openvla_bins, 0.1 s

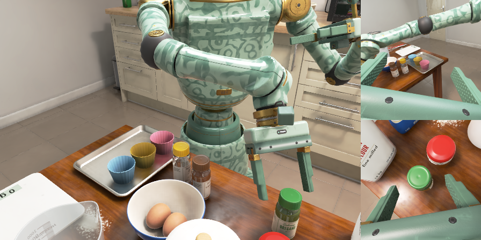R 196 129 517, 14 99 -8, -98 13 -15, 80. L 342 -224 748, -97 20 -15, -18 -13 98, 110. Camera 470, -3 -87 -49

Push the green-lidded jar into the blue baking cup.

130 135 128 128 128 128 185 128 128 128 128 128 128 255
